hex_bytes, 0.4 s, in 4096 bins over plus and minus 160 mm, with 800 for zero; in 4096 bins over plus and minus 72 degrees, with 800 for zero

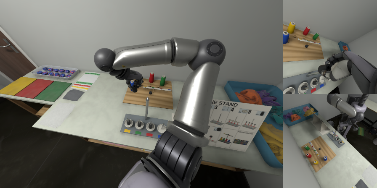R -33 328 338, 0 100 2, 87 -1 50, 17, tips 13 23 105, 20 52 105, 5 52 105, -8 36 47. Base. Head -45 49. Camera 656, 0 75 66, 100 0 0

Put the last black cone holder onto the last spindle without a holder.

79279081E800800800F907F97EA805800800800800800800800800800800800800800800
